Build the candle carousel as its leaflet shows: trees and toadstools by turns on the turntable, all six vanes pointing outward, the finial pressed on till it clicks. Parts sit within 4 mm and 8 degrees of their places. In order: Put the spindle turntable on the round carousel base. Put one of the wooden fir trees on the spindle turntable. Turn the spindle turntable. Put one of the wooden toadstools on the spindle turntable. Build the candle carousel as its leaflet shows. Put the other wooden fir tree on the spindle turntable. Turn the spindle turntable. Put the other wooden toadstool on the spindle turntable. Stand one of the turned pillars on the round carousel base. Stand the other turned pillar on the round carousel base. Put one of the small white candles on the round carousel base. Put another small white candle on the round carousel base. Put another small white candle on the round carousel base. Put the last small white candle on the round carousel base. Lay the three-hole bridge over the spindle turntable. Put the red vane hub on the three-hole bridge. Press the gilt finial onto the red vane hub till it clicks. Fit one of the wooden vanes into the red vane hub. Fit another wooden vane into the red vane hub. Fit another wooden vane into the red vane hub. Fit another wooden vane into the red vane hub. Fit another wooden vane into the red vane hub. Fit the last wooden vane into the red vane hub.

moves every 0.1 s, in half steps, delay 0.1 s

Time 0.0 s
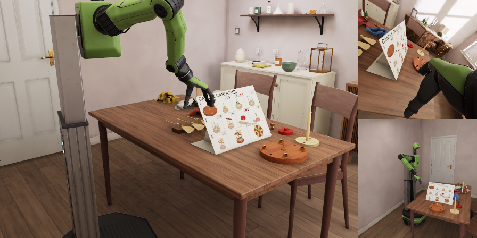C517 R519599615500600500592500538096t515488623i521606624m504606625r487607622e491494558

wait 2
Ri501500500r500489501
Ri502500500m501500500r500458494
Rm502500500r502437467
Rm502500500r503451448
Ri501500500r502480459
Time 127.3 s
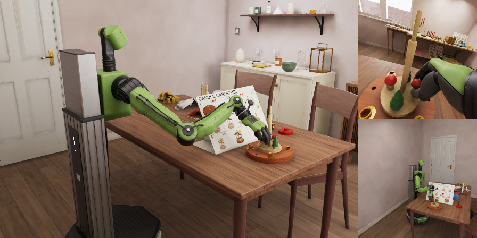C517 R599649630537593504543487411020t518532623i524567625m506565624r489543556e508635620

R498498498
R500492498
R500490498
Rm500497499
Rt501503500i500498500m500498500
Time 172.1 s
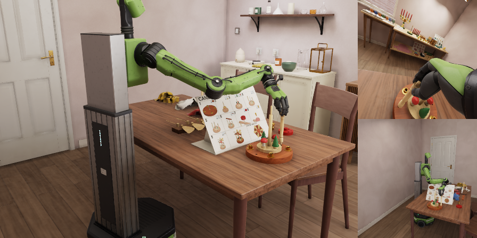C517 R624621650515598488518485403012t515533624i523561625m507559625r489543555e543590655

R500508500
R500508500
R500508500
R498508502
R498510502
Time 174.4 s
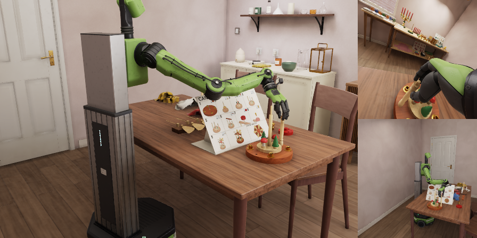C517 R624626650514598488518485403031t515524625i523570625m507570626r490542562e542591656

Rr500499503
hold
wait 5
R500490502
R500476502
R500460500
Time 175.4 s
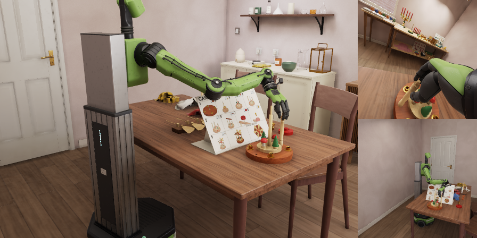C517 R624625650514598488518485403032t515523625i523570625m507570626r490540566e542591656

R501448504502500500500
R501446524508500503500
R500452548515498508500
R500466575522494511500
R500478593526492513500
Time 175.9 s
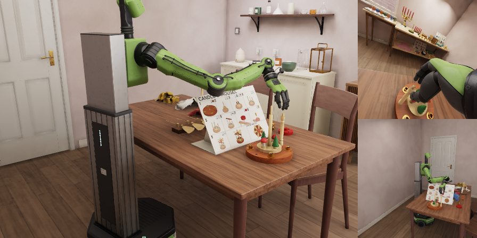C517 R624612657511599496519494402032t515523625i523570625m507570626r490540566e546586662

R501484601526488511500
R502486603523486509500
R501486601521482507500
R503484600519480506500
R501482601519480504500
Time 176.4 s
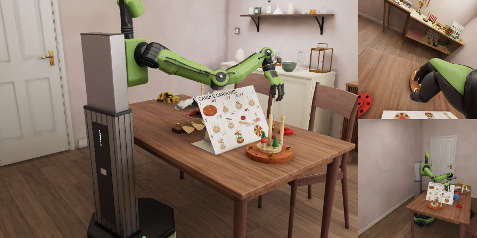C517 R624608684501598518531516406032t515523625i523570625m507570626r490540566e550583678

R500482603517480504500
R496480603515478504500
R491480602515476504500
R487480603512476502500
R485480601512476502500
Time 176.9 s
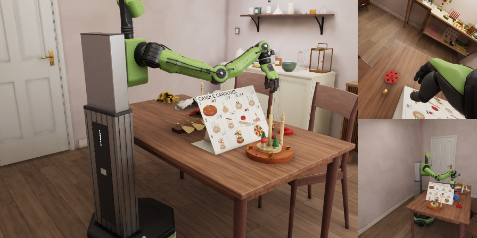C517 R621603712492595530548531418032t515523625i523570625m507570626r490540566e550579693

R483478601512476500500
R481480601510474501500
R480482604510472499500
R479482602510472497500
R477482602509474495500
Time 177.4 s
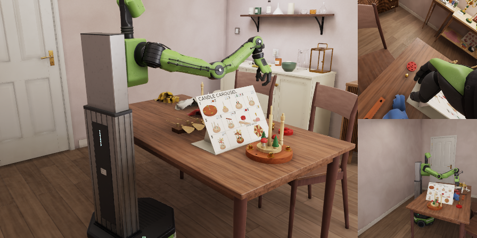C517 R616598739483592536566538435032t515523625i523570625m507570626r490540566e547577708

R475482602511474492500
R471486601509472491500
R469486601509472491500
R467488601511472490500
R465490602511472490500
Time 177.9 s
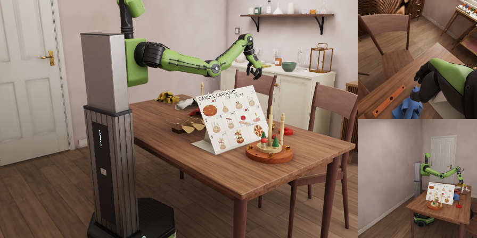C517 R608594763480590539581538455032t515523625i523570625m507570626r490540566e543576718

R463492600511472488500
R461492598511474488500
R456494597513474488500
R452494597512474486500
R450496595512474486500
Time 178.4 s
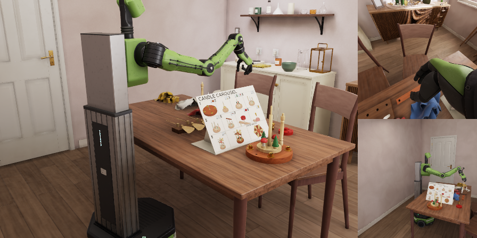C517 R597592791479588543594531483032t515523625i523570625m507570626r490540566e534578731

R448496594514474486500
R446498592514474486500
R443498590514476486500
R443498586516478486500
R442496580518480485500
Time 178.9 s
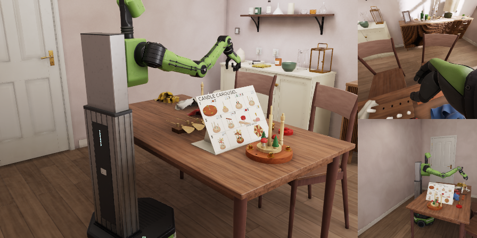C517 R584591813479585548598520507032t515523625i523570625m507570626r490540566e526580739

R447496572517482488500
R454496561515484490500
R462496547511488490500
R470496534509490493500
R482498519
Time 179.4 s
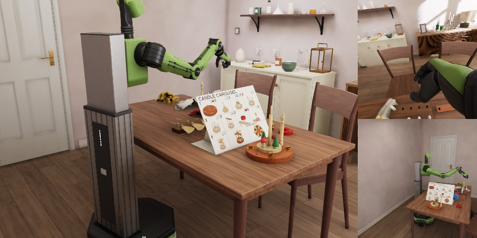C517 R571590831479580556597508525032t515523625i523570625m507570626r490540566e517584744

R493500507
hold
hold
R500500500
R500506500e500508500
R500520500e500522500
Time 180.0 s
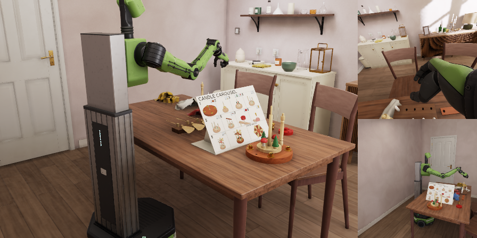C517 R569590833479579557596506527032t515523625i523570625m507570626r490540566e515584745

R500536500e500536500
R500546500e500546498
R500556500e498552498
R500556500e498552498
R500548500e500548498
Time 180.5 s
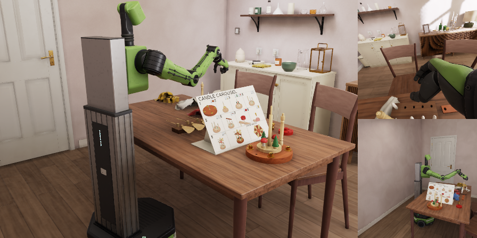C517 R569602833479579557596506527032t515523625i523570625m507570626r490540566e515594745

R500544500e500546500
R500544500e500546500
R500546500e500546500
R500544500e500546500
R500544500e500544500
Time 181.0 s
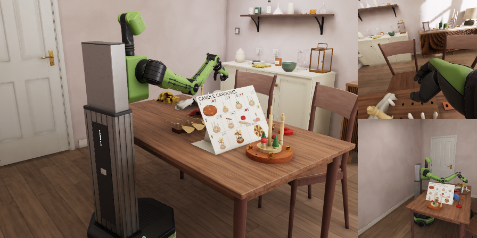C517 R569614833479579557596506527032t515523625i523570625m507570626r490540566e515607745

R500536500e500540500
R500524500e502532502
R500510500
hold
hold
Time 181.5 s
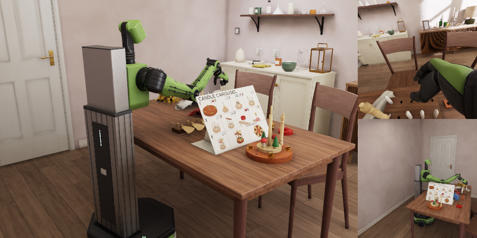C517 R569621833479579557596506527032t515523625i523570625m507570626r490540566e516616745

hold
hold
R487500512500496498500
R473496524501490494500
R460496536501484492500
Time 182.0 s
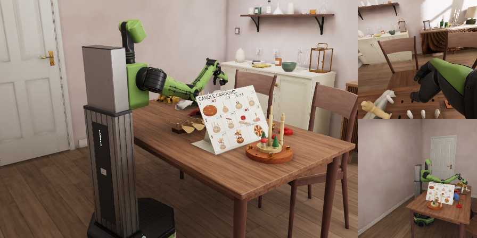C517 R566620835479579557595504530032t515523625i523570625m507570626r490540566e514615746

R451498543501480490500
R446498550501478490500
R443496554500478488500
R446494552501480490500
R455492544501482490500
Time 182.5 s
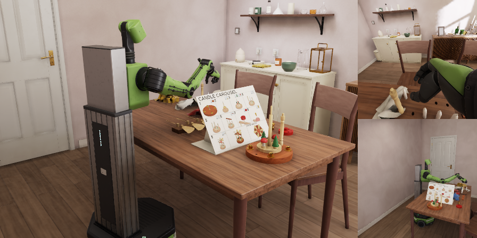C517 R552620848476582553588495548032t515523625i523570625m507570626r490540566e508612752

R466492533499488492500
R477492523499492496500
R487498512500496498500
hold
R498500500
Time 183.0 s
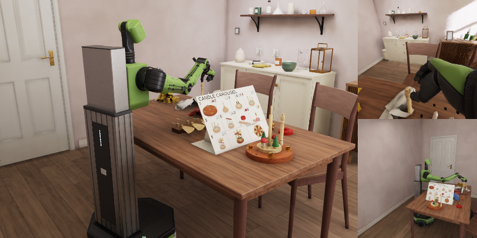C517 R547619853476583551584491554032t515523625i523570625m507570626r490540566e506608754

hold
hold
R500500500
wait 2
R495512507502498500500
R490526513
R484536518500496500500
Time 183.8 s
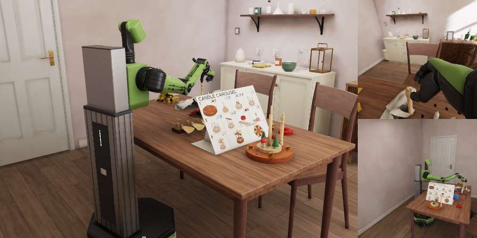C517 R546621855475582551583491555032t515523625i523570625m507570626r490540566e505609754

R485536520
R486530518500498500500
R491522511500498500500
R497512504
hold
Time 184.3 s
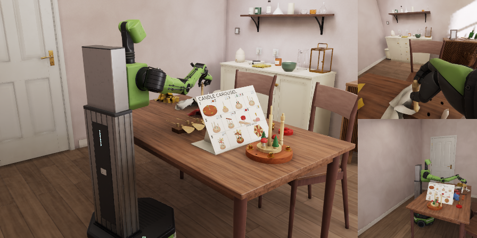C517 R543628858474582550582491557032t515523625i523570625m507570626r490540566e503608755

R500500500
hold
Rt500505500i500496500m500495500
Rt500506500i500495500
Rt500506500i500495500m500494500
Rt500505500i500495500m500494500
Rt500505500i500495500m500494500
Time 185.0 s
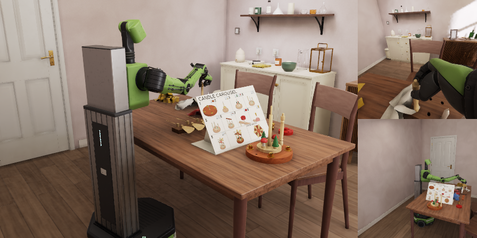C517 R542628858474582550582491557021t515529625i523566625m507565626r490540566e503608755

Rt500505500i500495500m500494500
Rt500502499i500499499m500498499
Rt500509497i500497499m499497498r500500499
Rt501515495i499494498m499494497r500500497
Rt501519494i499492498m499492496
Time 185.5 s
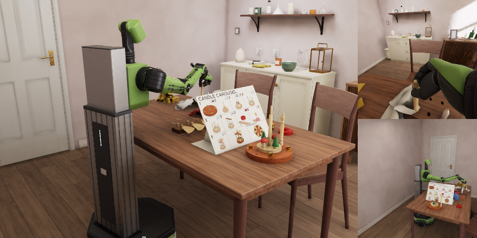C517 R543628858474582550582491557015t515531625i524562625m507561626r490540566e503608755

Rt502517494m500491496r500500497
Ri499491497r500500497
hold
Rr500500497
hold
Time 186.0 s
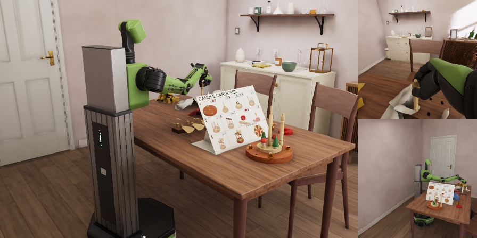C517 R543628858474582550582491557012t516533624i524561625m507560625r490540560e503608755

R500498500r500501497
R500490500
R500482500
R500470500r500501499
R502460498
R511454488500502500500
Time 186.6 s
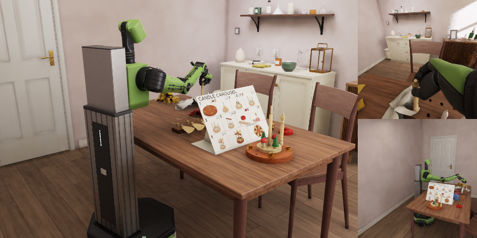C517 R543623858474582550582491556012t516533624i524561625m507560625r490542557e504606756

R521454477500504500500r500501499
R526462470500506500500
R524472471500506500500
R521482475500506500500
R516488482
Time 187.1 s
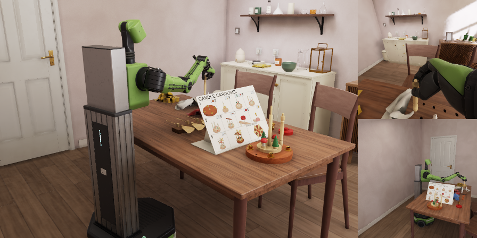C517 R548614853476582552584491553012t516533624i524561625m507560625r490543556e506606754

R509494491500502500500
hold
R500500500
hold
hold
R513496490500502500500
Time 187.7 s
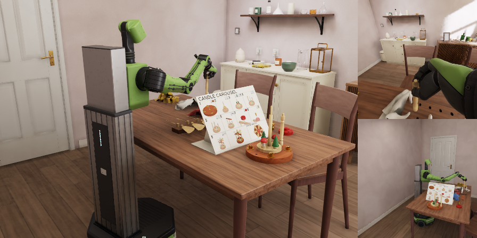C517 R550612850477582552585491551012t516533624i524561625m507560625r490543556e508607753

R528490480500506500500
R540484470498508500500
R549480461498510500500
R556474448500514500500
R560470437500516500500
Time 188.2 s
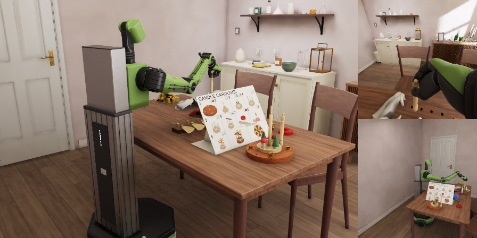C517 R561608842482583553589491544012t516533624i524561625m507560625r490543556e513607750

R562468433498516500500
R560470434498516500500
R555474440498514500500
R548478449498514500500
R537480459500510500500
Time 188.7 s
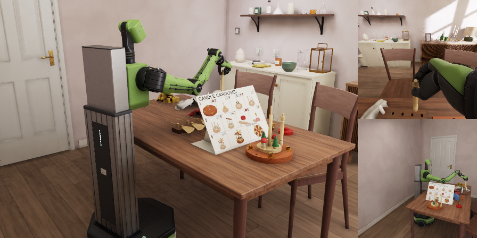C517 R576601827489583554594492532012t516533624i524561625m507560625r490543556e520607745

R526486468500508500500
R516492482
hold
hold
Ri497491497m499492497
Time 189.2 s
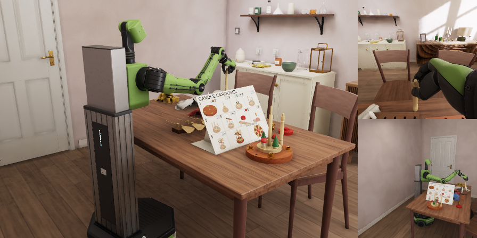C517 R580599822492583554596492527012t516533624i524561625m507560625r490543556e524607743

B499500499
B492500492
B479500481
R499496494500500500500 B464501471
R495492491 B451501464
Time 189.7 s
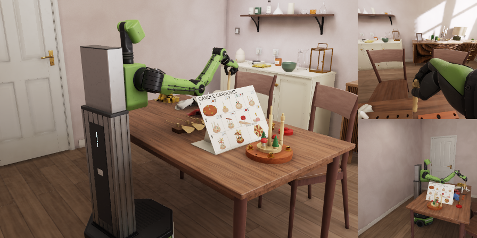C517 R584600810494584554597492522012t516533624i523561625m506560625r490543556e523606736

B444501457
R497498496 B442501453
B444501453
B450501457
B461500466
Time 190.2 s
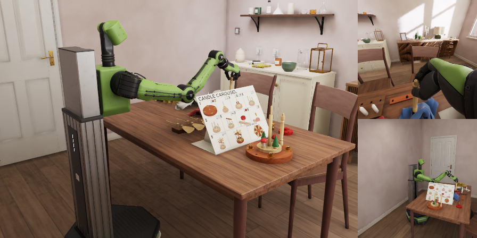C517 R578599755505584555600492503012t516533624i523561625m506560625r490543556e504607693

B475500478
R503504508
R505506509
hold
hold
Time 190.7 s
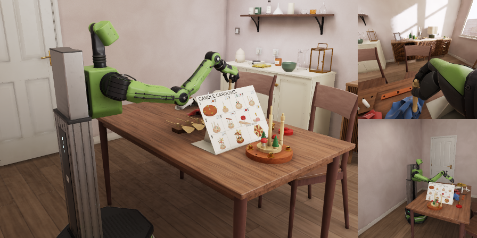C517 R576599747507584554600492500012t516533624i523561625m506560625r490543556e499606687

hold
hold
hold
hold
hold
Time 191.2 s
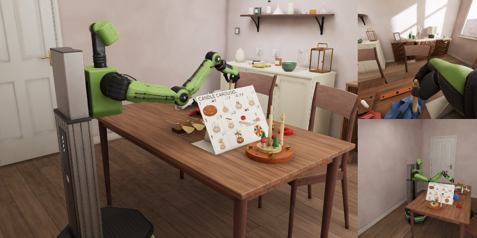C517 R576599746507584554600492500012t516533624i523561625m506560625r490543556e499606686

hold
R500496500t501516495
R500482498
R501464496
R503446490500502500500
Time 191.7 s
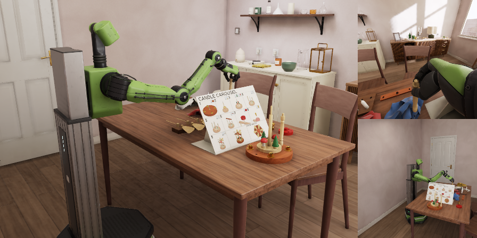C517 R576595746507584554600492500013t515533624i523561625m506560625r490543556e500604686

R504432481500504500500
R506424467500506500500
R508416455500508498500
R511416444500510500500
R511420434500510500500
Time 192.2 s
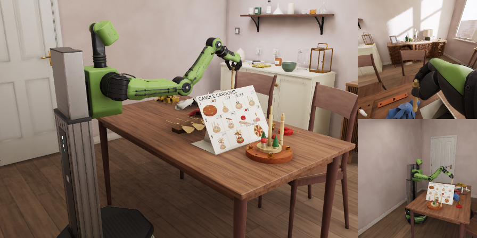C517 R578575736511584554599492493013t515533624i523561625m506560625r490543556e504590683

R510426424500512500500
R511432418500512500500t500516495m500493497
R510442412500514500500
R512452408500514500500
R511464402498516500500
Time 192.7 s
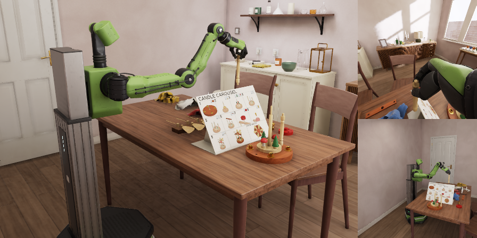C517 R582559714517584552598492481013t515532624i523561625m506560625r490543556e509580674

R511472398498516500500
R512486395500518498500
R515498397500520498500
R515516397500522500500
R515526399498522500500
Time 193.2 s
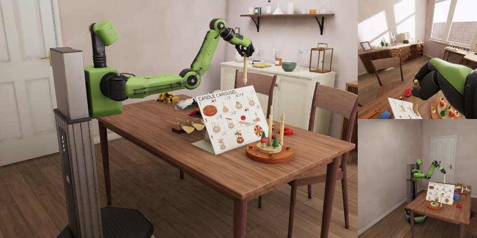C517 R586556687527584548593491465013t515532624i523561625m506560625r490543556e513581661

R513536403498524500500
R512544406500526500500
R512554410500526500500
R511560414498526500500
R507566416498528500500
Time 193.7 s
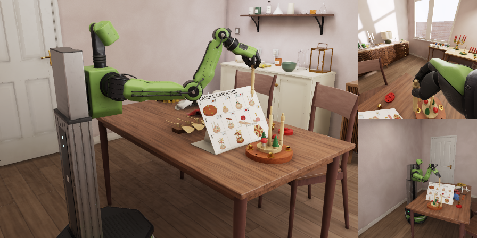C517 R590566664536584541584490446013t515532624i523561625m506560625r490543556e515591649

R503568419498528500500
R500570423500528500500
R498574426500530500500
R494578428500530500500
R491578431498530502500
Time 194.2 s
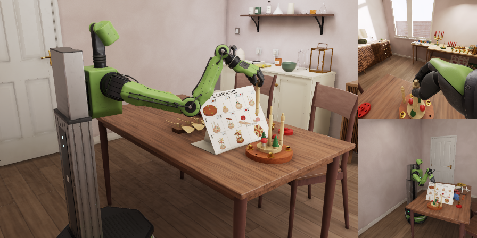C517 R591585643546584530567490426013t515532624i523561625m506560625r490543556e512606633

R489580435498528502500
R488582439498528500500
R487584447500526500500
R486580457500522500500
R490570469498516500500
